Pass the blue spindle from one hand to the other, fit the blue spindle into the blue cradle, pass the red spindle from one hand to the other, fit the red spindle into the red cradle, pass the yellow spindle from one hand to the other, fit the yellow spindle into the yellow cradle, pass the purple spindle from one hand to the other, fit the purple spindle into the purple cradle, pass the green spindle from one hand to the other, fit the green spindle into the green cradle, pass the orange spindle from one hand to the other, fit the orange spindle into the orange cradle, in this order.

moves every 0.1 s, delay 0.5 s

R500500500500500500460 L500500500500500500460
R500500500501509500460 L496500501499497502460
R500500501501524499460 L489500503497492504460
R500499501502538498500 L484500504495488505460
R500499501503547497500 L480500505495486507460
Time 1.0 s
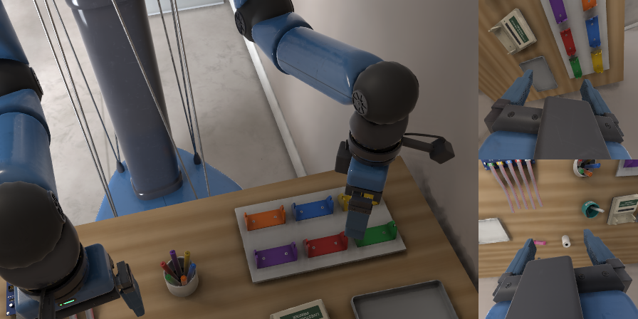C554 R454651296506600495594496534094e417620366 L546663343505599489534508594094e510628418

R499499500503552497460 L479500505495484508468
R499500500503553498460 L479500505495484509500
R500500500503554498463 L479500505495485509500
R501500500503554497500 L480500505495485509500
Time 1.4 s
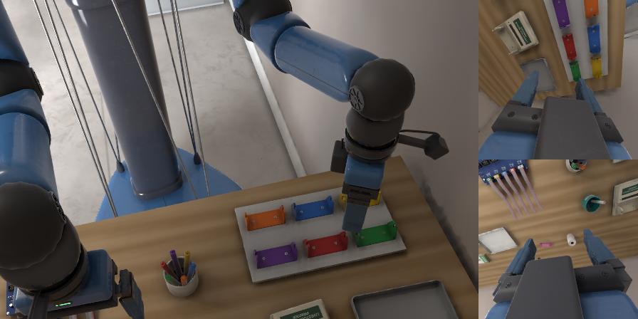C554 R454651296506600495599495510087e417620366 L543663343502599487526512596066e509629419

R500500501503554497500 L479500505496485510500
R500500501503553497500 L479500505497485510500
R502503505501542496500 L479500505497485510500
R506508512498524496500 L479500505497485511500
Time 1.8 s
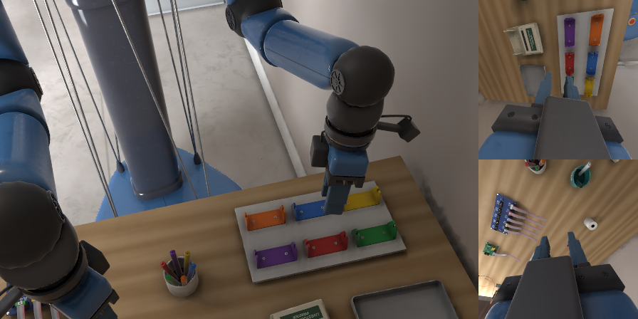C554 R454651296506600495577492437030e417620366 L534663345494598479501521598026e506632425

R509514519496514495500 L479501505497485511500
R511518524494512494500 L479500505497485511500
R513520526493513493500 L479500505497486512500
R513520527493514492500 L479500506498486512500
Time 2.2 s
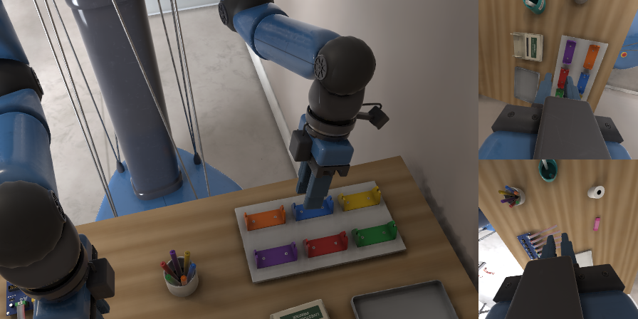C554 R454651296506600494508494401014e417620366 L525664347487595471475525594026e502635432

R513521527493514491500 L480500505499486512500
R513521527494513491500 L479500505499487513500
R513521527494513491500 L479500505499487513500
R514521527494513490500 L479500505499487513500
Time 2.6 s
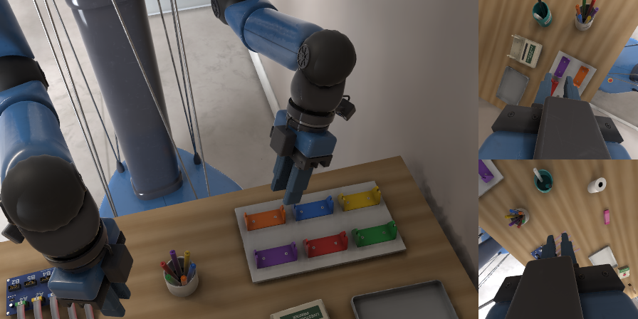C554 R458658305512598485484487402014e414627376 L516664349479590463450523584026e499637440

R514521527495513489500 L481500504499488512500
R513521527495513489500 L484500504500490510500
R512520526495512489500 L490500503500494507500
R512518524496511490500 L496500501
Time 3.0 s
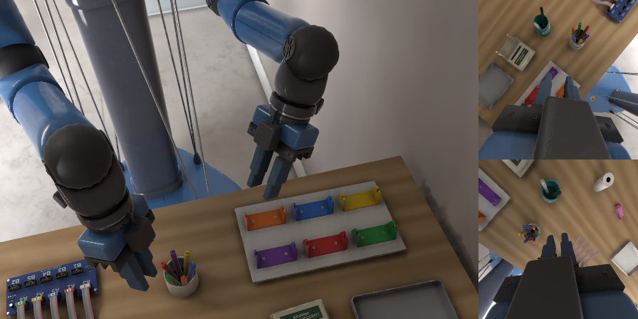C554 R464667316520594472462481410014e408634392 L506664352470585456431513571026e495638448

R510515520497509491500 L499500500500499501500
R507512514498506493500
R504507509499503496500
hold
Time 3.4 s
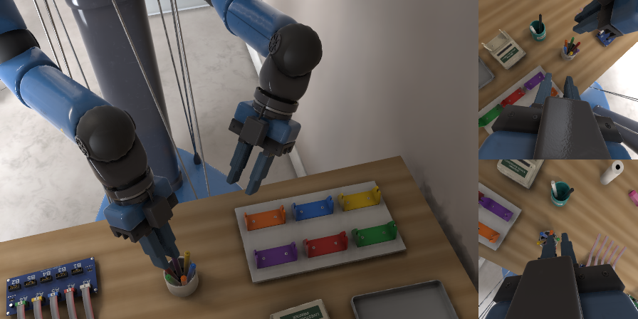C554 R470677328527587460441482421014e400637406 L499664354465579450419500558026e492638455

hold
R500502499
R503509495501499499500
R506517490501497498500
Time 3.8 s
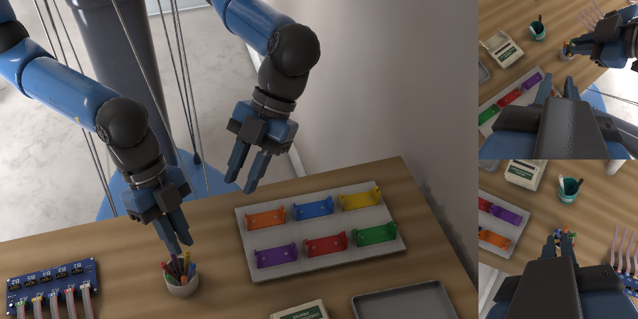C554 R474683336532582452431486429014e393638413 L498664354464579449418499557026e492638456

R508519489
R508517490
R506513493501499500500
R504508495
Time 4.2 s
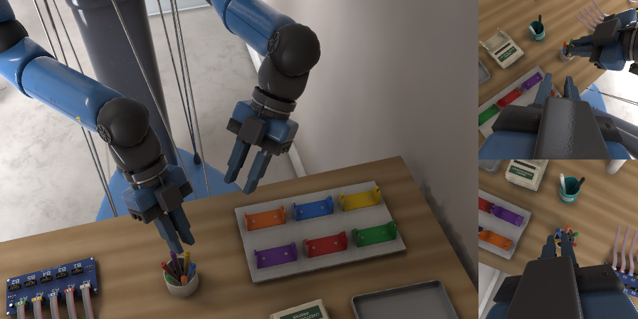C554 R475684336533582452430487429014e393638414 L498664354464579449418499557026e492638456

R501504498
hold
hold
R500499500499500500486
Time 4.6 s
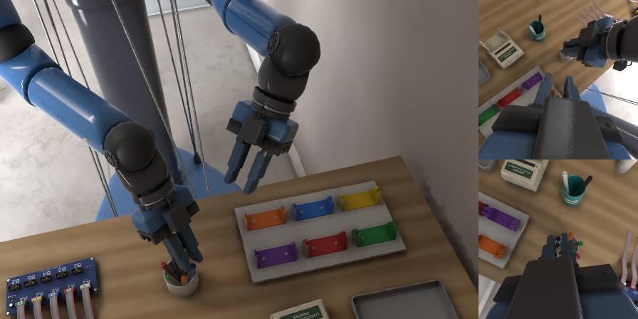C554 R478692331535582454432488428014e396638411 L498664354464579450418499557026e492638456

hold
R500500500500500500500
hold
hold
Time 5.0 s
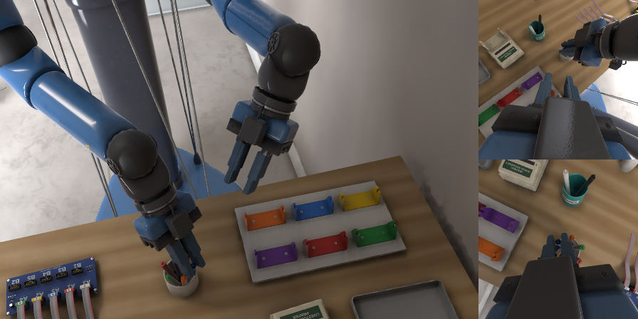C554 R479693331535582455433489427014e398638409 L498664354464579449418499557026e492638456

hold
R501492500 L497500499
R502482500 L494499498
R503474500501500499500 L492499497
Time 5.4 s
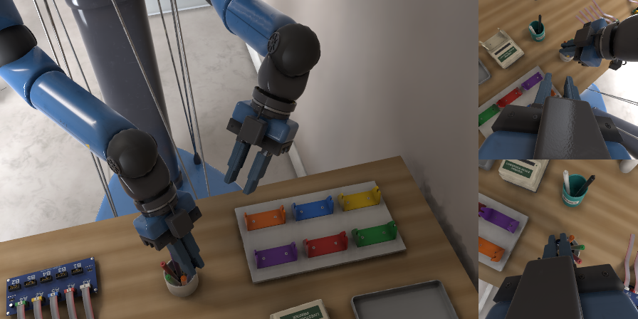C554 R479693331535582454433489427009e398638409 L498664354464579449418499557026e492638456

R503472500502501498500 L491499497
R502477500505504495500 L490500496
R502484500508506492500 L489501496500499500500
R502487500510507489500 L488502495
R502487501512508488500 L488503494
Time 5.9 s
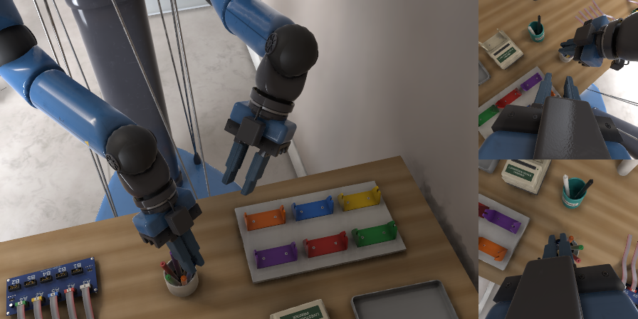C554 R479690331535582454433489427009e398638409 L497664353464579450418499557026e492638456

R502487503513508489500 L490504494
R502487504513508489500 L492506495
R502488506513508489500 L494506495500499500500
R501488508513508490500 L496505495
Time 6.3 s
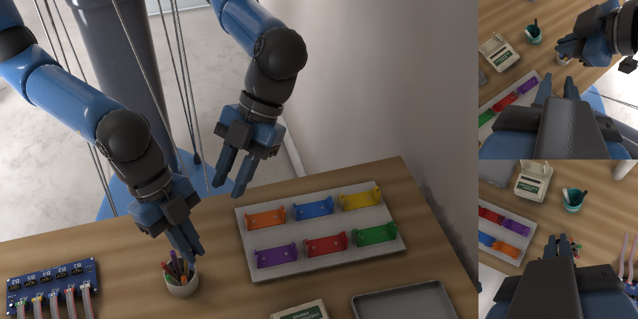C554 R480680331539582458428499430009e398637409 L493664352465579449417499556026e492638456

R501489509514508490500 L497505496
R502491510514508490500 L497505496
R502493510512507491500 L498504497
R501494508510505493500 L499503498
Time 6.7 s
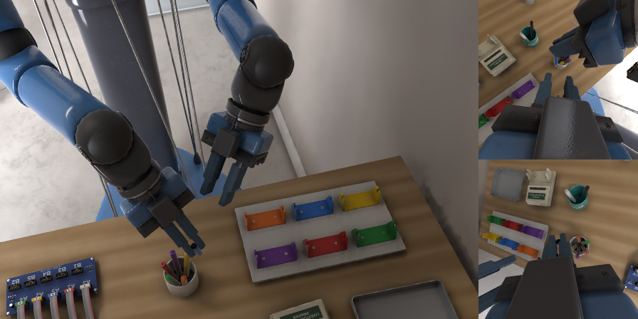C554 R481674332549581468422524442009e398637408 L488666349465579449417499556026e492638455

R500497505506503497500
R500499502502501499500
L500500500
hold
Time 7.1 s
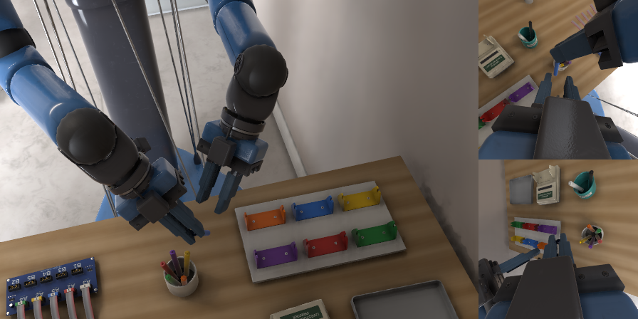C554 R482669335558578478422547459009e397638409 L486669347465579449417499555026e492638454

L499501499
L498505496
L496509494
L495511493499500500500
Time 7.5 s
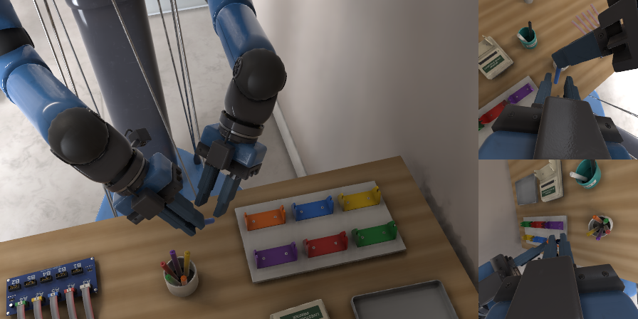C554 R482668338562576482423555468009e396638409 L486670347465579449417499555026e492638454

L496510493
L497507495500499501500
L498504497
L499502498500500500500
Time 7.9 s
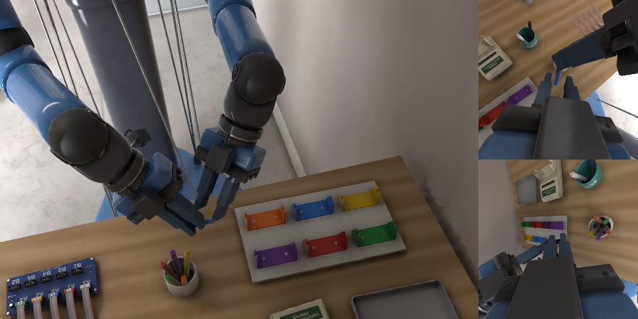C554 R482668338562576482423555468009e396638409 L486671345465579449417499555026e493638453

hold
L500500500
L500500500500500500473
hold
